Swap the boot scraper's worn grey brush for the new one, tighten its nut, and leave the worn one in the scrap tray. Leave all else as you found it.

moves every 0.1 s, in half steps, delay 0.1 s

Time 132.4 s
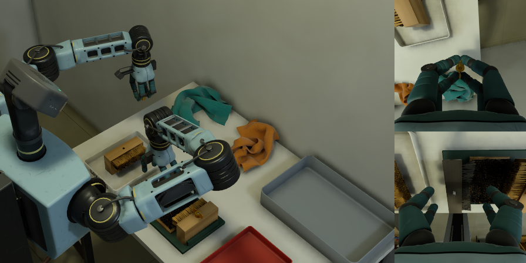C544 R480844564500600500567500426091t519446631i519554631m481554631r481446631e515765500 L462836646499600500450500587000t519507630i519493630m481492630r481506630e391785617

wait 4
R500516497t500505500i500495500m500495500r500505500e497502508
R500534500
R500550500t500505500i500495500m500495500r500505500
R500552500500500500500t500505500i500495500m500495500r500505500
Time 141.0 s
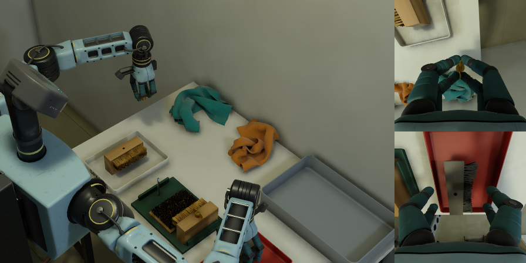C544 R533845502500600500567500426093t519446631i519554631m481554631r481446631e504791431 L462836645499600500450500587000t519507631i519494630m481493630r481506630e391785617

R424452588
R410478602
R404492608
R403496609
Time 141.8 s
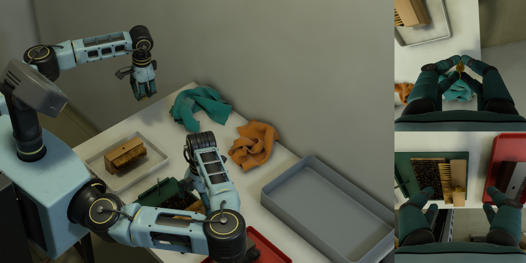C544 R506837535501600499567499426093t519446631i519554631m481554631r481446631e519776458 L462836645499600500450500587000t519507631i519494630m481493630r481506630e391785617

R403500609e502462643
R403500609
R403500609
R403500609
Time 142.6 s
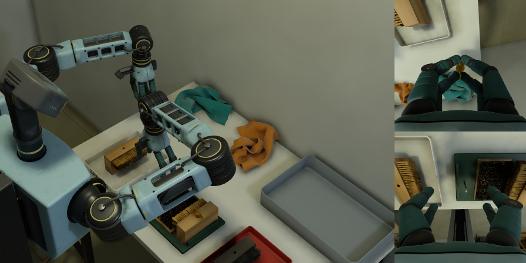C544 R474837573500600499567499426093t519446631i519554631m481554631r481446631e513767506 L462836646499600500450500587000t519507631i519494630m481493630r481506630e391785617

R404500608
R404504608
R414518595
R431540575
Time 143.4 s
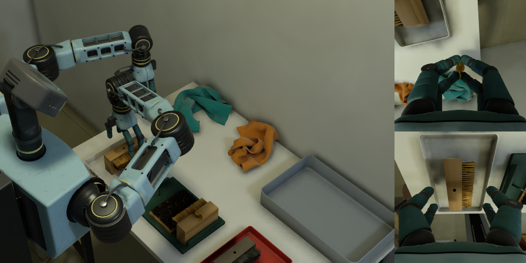C544 R450845600500600499567499426093t519446631i519554631m481554631r481446631e489775535 L462836646500600500450500587000t519507631i519494630m481493630r481506630e391785617

hold
hold
hold
hold
hold
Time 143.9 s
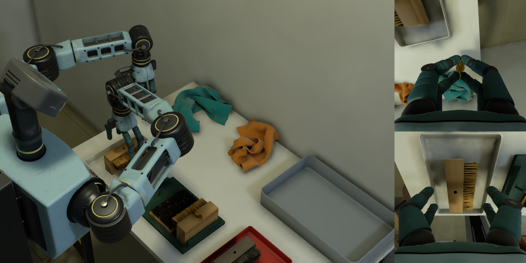C544 R450846600500600500568500426093t519446631i519554631m481554631r481446631e489776535 L462836646500600500450500587000t519507631i519494630m481493630r481506630e391785617

hold
R501498496
R503498494
hold
Li500529480r500470478
hold
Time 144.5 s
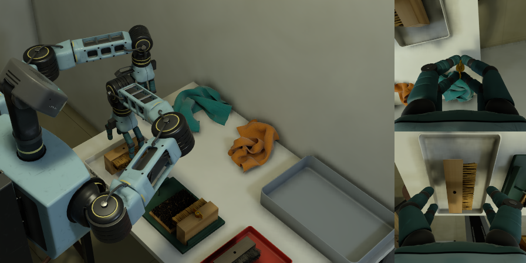C544 R451846600500600500567500426093t519446631i519554631m481554631r481446631e489776535 L462836646500600500450500587000t519507631i519494630m481493630r481506630e391785617

hold
R501518496501502501500t500505500i500496500m500496500r500504500
R503534494
R504550496t500505500r500504500
R503552497500502500500t500505500i500496500m500496500r500504500
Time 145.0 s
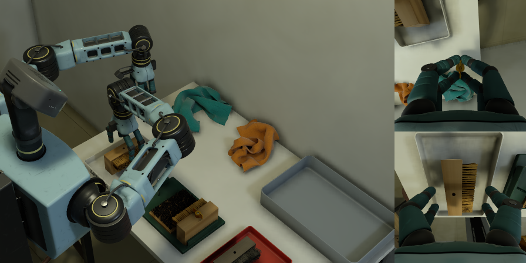C544 R451850599500600500567500426086t519450631i519552631m481551631r481449631e489777535 L462836646500600500450500587000t519507631i519494630m481493630r481506630e391785617

R501546496t500505500i500496500m500496500r500504500
R500532497t500505500i500496500m500496500r500504500
R500518497t500505500i500496500m500496500r500504500
Rt500505500i500496500m500496500r500504500
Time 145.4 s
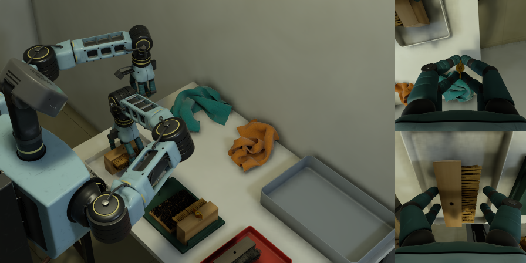C544 R451857599500600500566500425076t519455631i519548631m481548631r481453631e489781536 L462836646500600500450500587000t519507631i519494630m481493630r481506630e391785617

Rt500505500i500496500m500496500r500505500
Rt500505500i500496500m500496500
Rt500505500i500496500m500496500r500505500
Rt500499500i500496500m500496500r500505500
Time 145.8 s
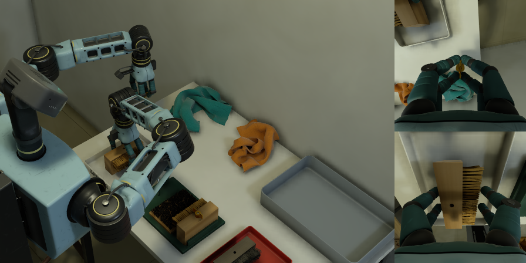C544 R451858599500600500566500425067t519461631i519544631m481543631r481457631e489781536 L462836646500600500450500587000t519507631i519494630m481493630r481506630e391785617

Rt500498500i500496500m500496500r500505500
Ri500496500m500496500r500505500
Ri500495500m500496500r500505500
Ri500500499m500496500r500500499
Rt500503500i500496500r500504500
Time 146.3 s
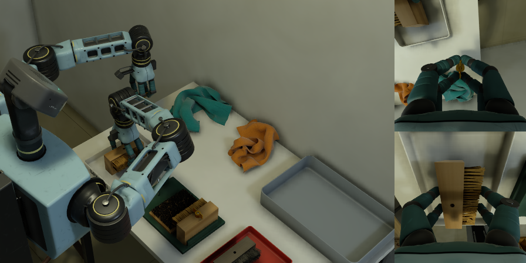C544 R451858599500600500566500425064t519460631i519540631m481539631r481461631e489781536 L462836646500600500450500587000t519507631i519494630m481493630r481506630e391785617

R500496497t500511499i500485498m500485498r500516498
R500482497t500519497i500472495m500472494r500529494
R500460497t500524495i500464490m500464489r500537489
R500428497
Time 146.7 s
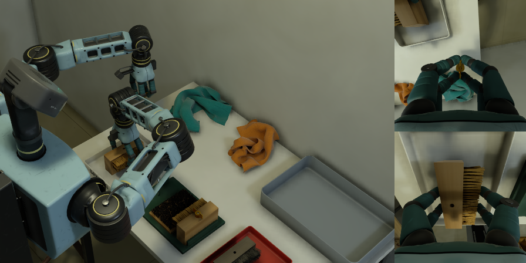C544 R451857599500600500566500425059t519463631i519538631m481537631r481463631e489781536 L462836646500600500450500587000t519507631i519494630m481493630r481506630e391785617

R501398496
R510380484
R521378467e527434465
R545404441
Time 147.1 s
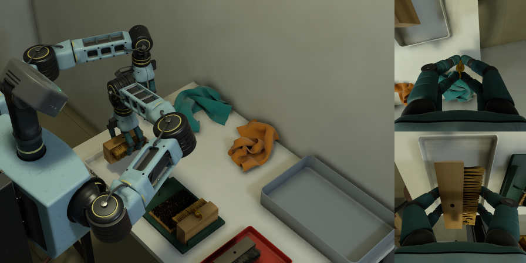C544 R452843599500600500566500425057t519464630i519537631m481537631r481463631e491774534 L462836646500600500450500587000t519507631i519494630m481493630r481506630e391785617

R565434415
R581466397
R588484390
R588496387
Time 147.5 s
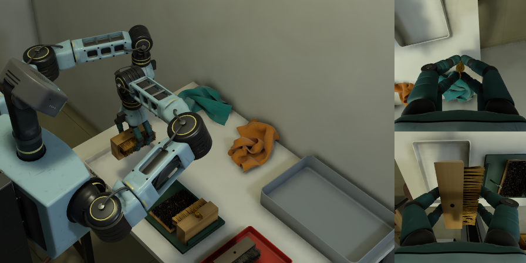C544 R461830587500600501566501425057t519464630i519537631m481537631r481463631e501765522 L462836646500600500450500587000t519507631i519494630m481493630r481506630e391785617

R583500391
R572514405
R555526425
R535532453e520512458
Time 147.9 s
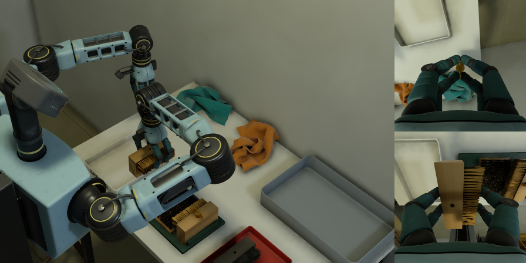C544 R475830569500600501566501425057t519464630i519537631m481537631r481463631e514765503 L462836646499600500450500587000t519507631i519494630m481493630r481506630e391785617

R516528476
R504516490
hold
hold
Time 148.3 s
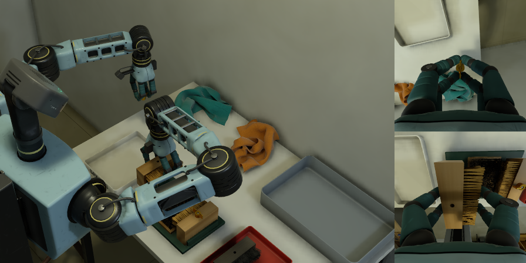C544 R480835564500600500566500425057t519464630i519537631m481537631r481463631e516767497 L462836646499600500450500587000t519507631i519494630m481493630r481506630e391785617

hold
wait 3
R497498500
hold
hold
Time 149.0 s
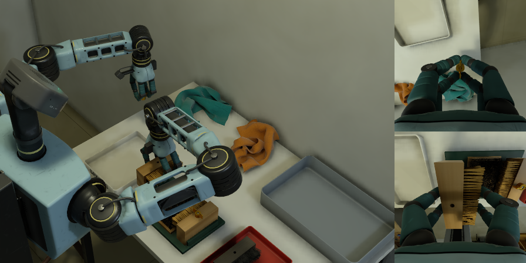C544 R480835564500600500566500425057t519464630i519537631m481537631r481463631e516767497 L462836646499600500450500587000t519507631i519494630m481493630r481506630e391785617

R499498499
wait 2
R499500499500498500500
R500502500500496500500
R500506500
R499506499
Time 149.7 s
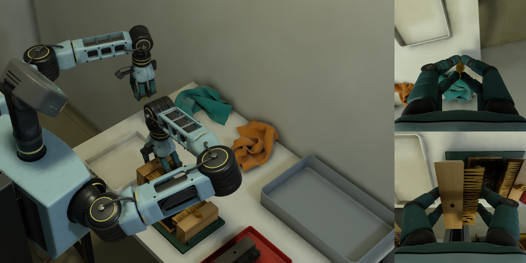C544 R480836564500600500567500426057t519464630i519537631m481537631r481463631e516767498 L462836646499600500450500587000t519507631i519494630m481493630r481506630e391785617

R500508497
R500510497
hold
hold
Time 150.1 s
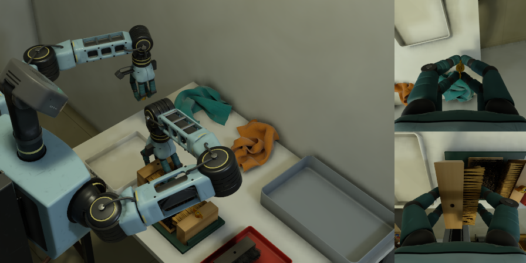C544 R480838564500600500568500426057t519464630i519537631m481537631r481463631e517768498 L462836646499600500450500587000t519507631i519494630m481493630r481506630e391785617

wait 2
R499502499
R500508497
R499526496
R497546497
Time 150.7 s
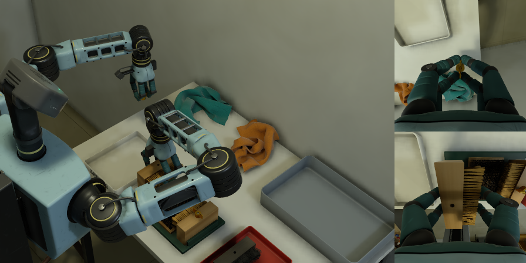C544 R480839564500600500568500426057t519464630i519537631m481537631r481463631e517769498 L462836646499600500450500587000t519507631i519494630m481493630r481506630e391785617

R497564497
R499570499
R500560497
R500546497
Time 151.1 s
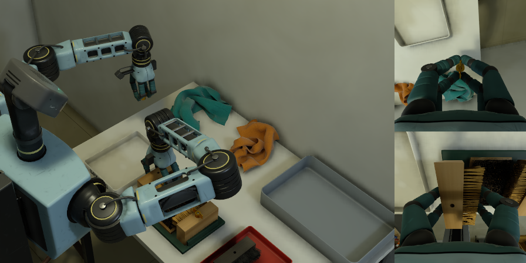C544 R480848564500600500568500426057t519464630i519537631m481537631r481463631e517773500 L462836646499600500450500587000t519507631i519494630m481493630r481506630e391785617

R500532497
R500524497 L497498497
R499514496
R500506497
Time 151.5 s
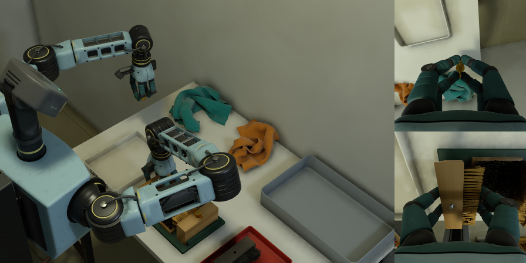C544 R480855564500600500568500426057t519464630i519537631m481537631r481463631e517776501 L462836646499600500450500587000t519507631i519494630m481493630r481506630e391785617

hold
hold
R500502497t500511499i500481497m500481497r500519497 L504498476
Rt500501500i500501500m500501500r500501500 L511498449499500499500
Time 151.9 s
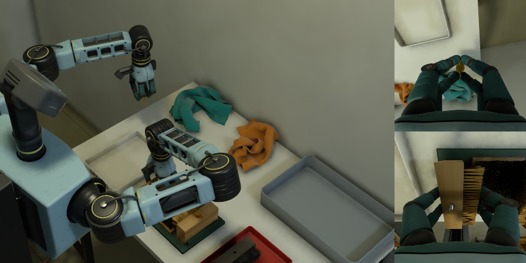C544 R480856564500600500568500426057t519464630i519537631m481537631r481463631e517777501 L462836645500600500450500587000t519507631i519494630m481493630r481506630e391785617

Rt500498500i500502500m500502500r500498500 L520498418
R500498497t500496500i500504500m500504500r500496500 L525500395
R500476497t500490500i500510500m500510500r500490500 L530500380
R501446496t500482500i500517500m500517500r500482500e499472490 L532498374500500500500
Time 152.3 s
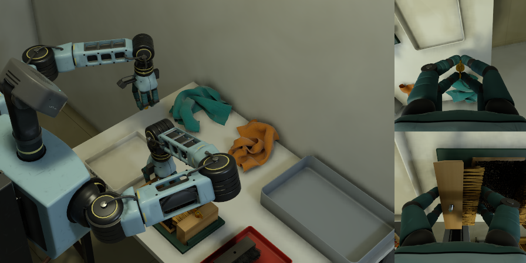C544 R480856564500600500568500426064t519460631i519540631m481540631r481460631e517777501 L465836632500600500450500587000t519507631i519494630m481493630r481506630e390786618

R510412490501500499500t500486500i500513500m500513500r500486500 L531498373
R523394477t500493500i500507500r500492500 L530498371
R551408455r500499500 L530498371
R579434435 L531498373
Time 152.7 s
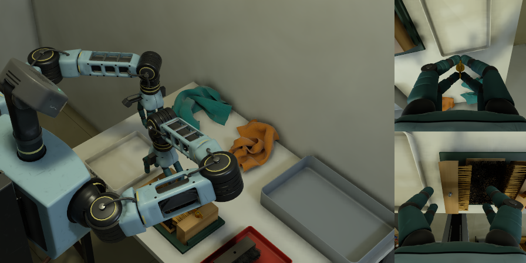C544 R483842561500600501568500426092t519445631i519554631m481554631r481445631e518771497 L471836610500600500450500587000t519507631i519494630m481493630r481506630e394786616

R598460419t500501500 L532500371
R607474412 L532500374
R607480409e501520380 L531500376
R605482412e493520391 L528500378
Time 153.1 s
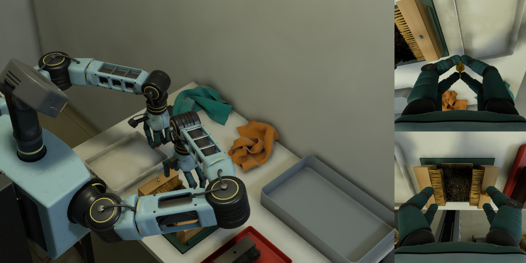C544 R499834549500600501568501426092t519446631i519554631m481554631r481446631e521771477 L477836589500600500450500587000t519507631i519494630m481493630r481506630e402786611

R592484422 L524504394
R576488435 L518510414
R552490456 L510514445
R533494473 L504516470
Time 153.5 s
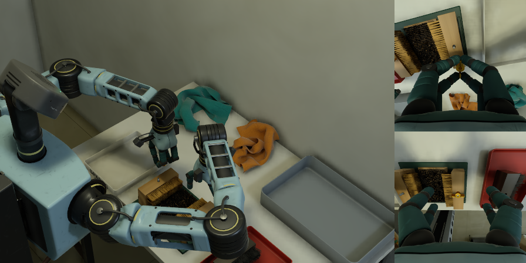C544 R515832536500600501568501426092t519446631i519554631m481554631r481446631e519775460 L482838571500600500450500587000t519507631i519494630m481493630r481506630e411787604

R516496487 L500512489
hold
hold
hold
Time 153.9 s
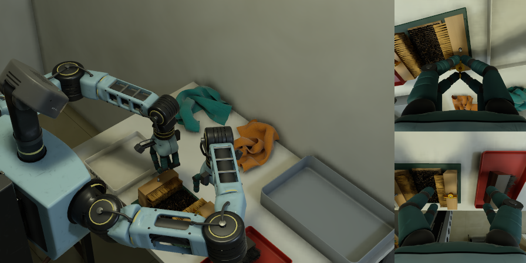C544 R518832533500600500568500426092t519446631i519554631m481554631r481446631e518776457 L482840569500600500450500587000t519507631i519494630m481493630r481506630e413788602

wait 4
R496498501 L496498501
hold
L496498501
hold
hold
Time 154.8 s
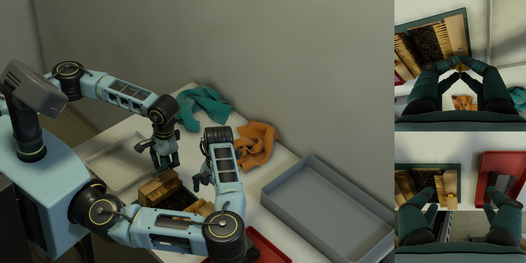C544 R518832534500600500568500426092t519446631i519554631m481554631r481446631e518776457 L482840569500600500450500587000t519507631i519494630m481493630r481506630e413788602

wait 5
L487508496
L477518489
L472524486
L475522486
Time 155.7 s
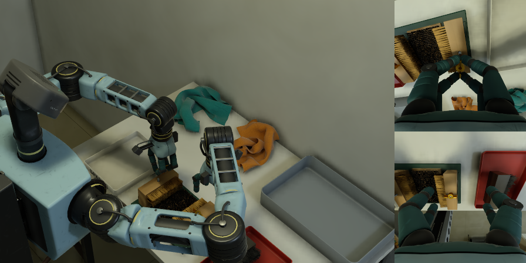C544 R518832534500600500568500426092t519446631i519554631m481554631r481446631e518776457 L480841568500600500450500587000t519507631i519494630m481493630r481506630e412788603

L482518490
L489514494500502500500
L494512497
L496510499
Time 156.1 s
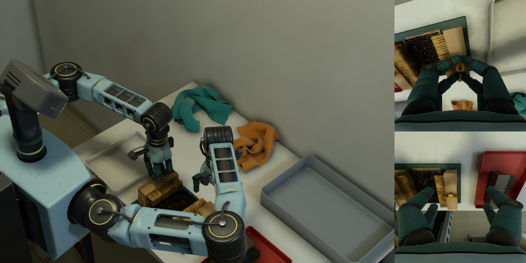C544 R518832534500600500568500426092t519446631i519554631m481554631r481446631e518776457 L478845566500600500451500587000t519507631i519494630m481493630r481506630e411790604

L496510499
L497510500
L497510500
L497508500
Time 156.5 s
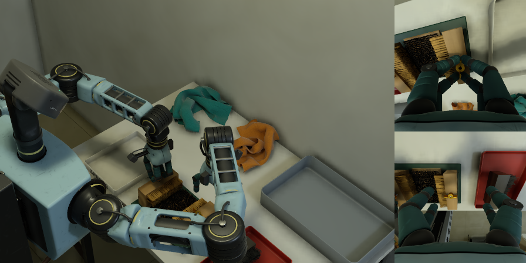C544 R518832534500600500568500426092t519446631i519554631m481554631r481446631e518776457 L477847566500600500451500587000t519507631i519494630m481493630r481506630e411791604

L497506500
hold
hold
L497500500500548500500
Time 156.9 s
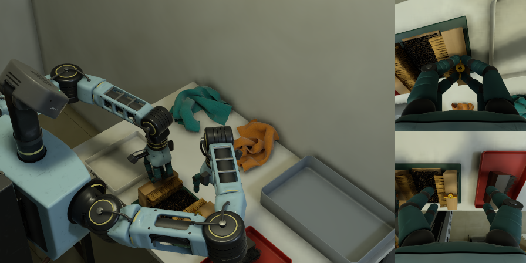C544 R518831533500600500568500426092t519446631i519554631m481554631r481446631e518776457 L477848566500600500451500587000t519507631i519494630m481493630r481506630e411792604

R497498500 L497500500500598500500
L497500500500636500500
L497500500499648499500
L497500500499652499500
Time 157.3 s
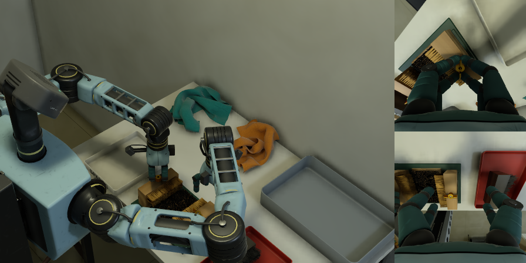C544 R518831534500600500568500426092t519446631i519554631m481554631r481446631e518776457 L477848566500600500504500600000t519507631i519494630m481493630r481506630e411791604

L497500500499652499500
L497500500501652499500
L497500500501652499500
L497500500500652500500
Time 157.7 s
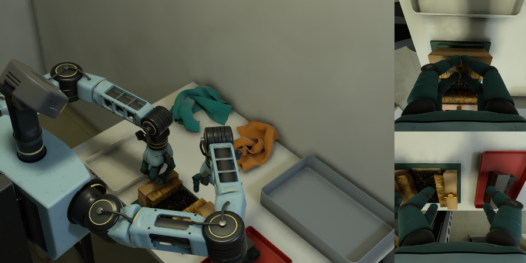C544 R518831533500600500568500426092t519446631i519554631m481554631r481446631e518776457 L477848566500600500581500559000t519507631i519494630m481493630r481506630e411790604

L497500500500652500500
L497500500500652500500
L496500499499652499500
L497500500500652500500
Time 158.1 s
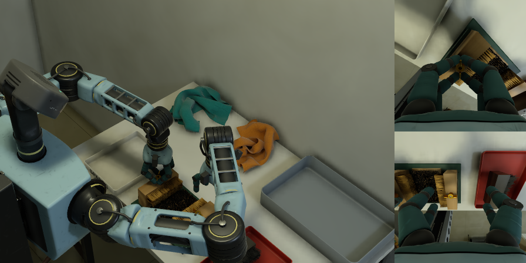C544 R518831534500600500568500426092t519446631i519554631m481554631r481446631e518776457 L477848566499600500597501474000t519507631i519494630m481493630r481506630e411790604

L496500501500652500500
L496500501500652500500
L496502501500652500500
L496502501500652500500
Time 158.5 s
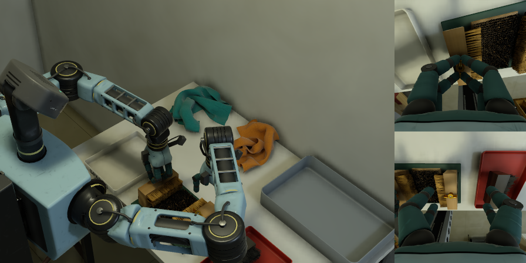C544 R518831533500600500568500426092t519446631i519554631m481554631r481446631e518776457 L477848566500600500540500408000t519507631i519494630m481493630r481506630e411789604

L496500501500652500500
L497500500500652500500
L497502500500644500500
L497502500500602500500
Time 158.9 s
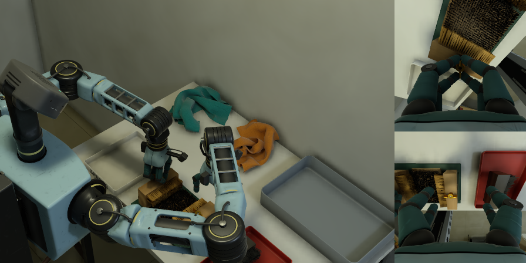C544 R518831533500600500568500426092t519446631i519554631m481554631r481446631e518776457 L477848566500600501454501411000t519507631i519494630m481493630r481506630e411788604

L497500500500556500500
Li500529481m500531478
hold
hold
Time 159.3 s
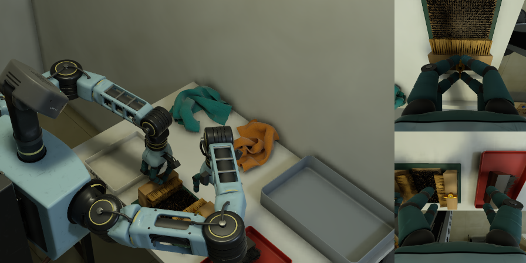C544 R518831534500600500568500426092t519446631i519554631m481554631r481446631e518776457 L477848566500600500426500433000t519507631i519494630m481493630r481506630e411788604

hold
Lt500491497i500516492m500517491r500483491
L497498500t500499500i500499500m500501500r500501500
L497498500500504500500t500502500i500498500m500498500r500502500
L497496500500508500500t500503500i500497500m500497500r500503500
L497482500500518500500t500503499
L497466500500516500500
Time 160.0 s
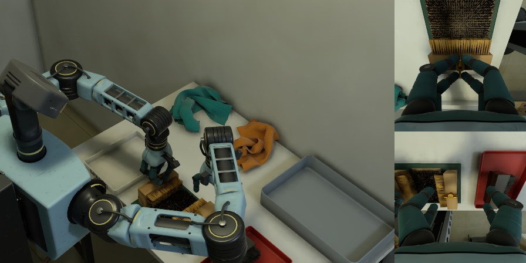C544 R518831534500600500568500426092t519446631i519554631m481554631r481446631e518776457 L477847566500600500424500435004t519510631i519490631m481490630r481510631e411788604

L497468500500472500500m500501500
L497480500500418500500
L497492500500376500500t500501500i500499500m500500501r500501500
L499498499500360500500i500498500m500498500r500502500
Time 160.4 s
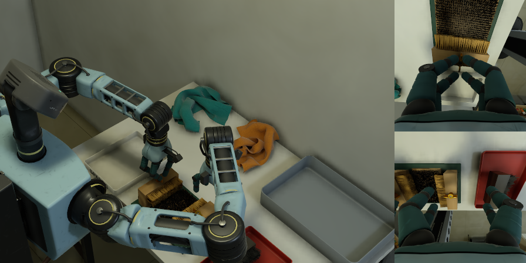C544 R518831533500600500568500426092t519446631i519554631m481554631r481446631e518776457 L477843566500600500441500419006t519512631i519490631m481490630r481510631e411786604

L499500499500354500500m500498500
L497500500500354500500m500498500
L497498500500354500500
L497498500500354500500
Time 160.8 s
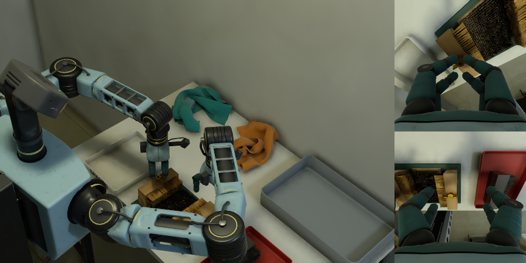C544 R518831534500600500568500426092t519446631i519554631m481554631r481446631e518776457 L477843566500600500522500402008t519512631i519488631m481488630r481512631e411786604

L497498500500352500500
L497500500500352500500
L497500500500352500500
L496500499500354500500
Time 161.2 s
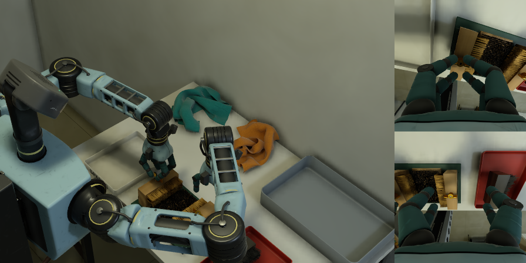C544 R518831534500600500568500426092t519446631i519554631m481554631r481446631e518776457 L477843566500600499589500454008t519512631i519488631m481488630r481512631e411786604

L496498499500354500500
L497502500500358500500
L497516500500386500500
L497532500500428500500
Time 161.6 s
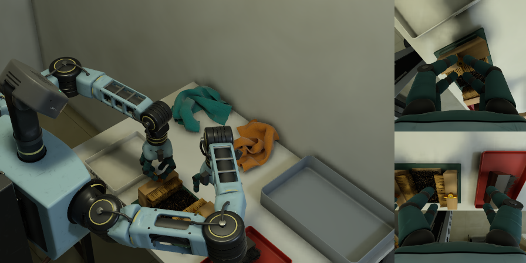C544 R518831534500600500568500426092t519446631i519554631m481554631r481446631e518776457 L477843566500600499593500536008t519512631i519488631m481488630r481512631e411786605

L497530500500506500500
L497518500500578500500
L497506500500626500500
L497502500500646500500r500500501
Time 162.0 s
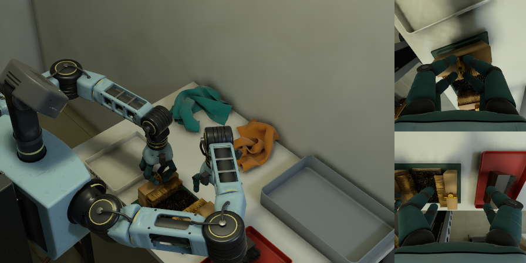C544 R518831534500600500568500426092t519446631i519554631m481554631r481446631e518776457 L477848566500600499596500529009t519512631i519487631m481488630r481513631e411788604

L497500500500650500500i500501500
L497500500501652499500r500499500
L497500500501652499500r500498500
L499500499500652500500r500497499
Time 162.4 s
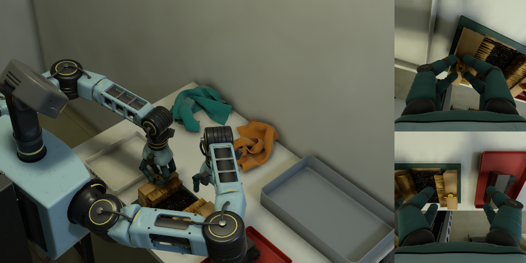C544 R518831534500600500568500426092t519446631i519554631m481554631r481446631e518776457 L477848566499600500583500444010t519512631i519487631m481488630r481514632e411788604

L497500500500652500500
L497500500500652500500r500497499
L497500500499652499500i500502500r500497499
L497498500500652500500
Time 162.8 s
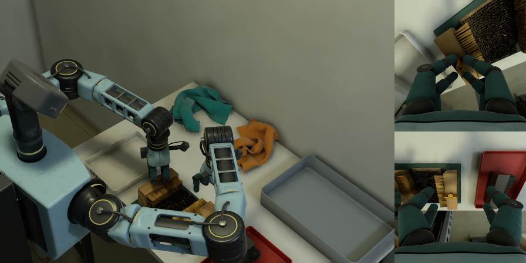C544 R518831534500600500568500426092t519446631i519554631m481554631r481446631e518776457 L477848566499600501508501400010t519512631i519487631m481488630r481514632e411788604

L497498500500652500500r500497499
L497496500500646500500r500497499
L497482500500618500500
L497466500500574500500r500496499
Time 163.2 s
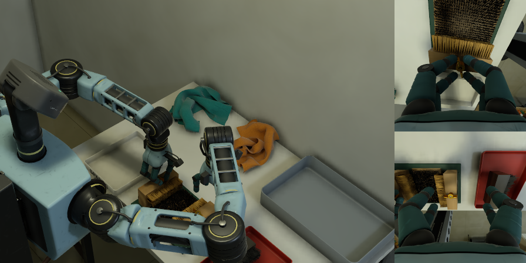C544 R518831534500600500568500426092t519446631i519554631m481554631r481446631e518776457 L477848566500600501429500430010t519512631i519487632m481488630r481513631e411787604

L497468500500496500500i500503499
L497480500500424500500
L497492500500374500500i500500499r500499500
L497498500500354500500i500499500r500502500
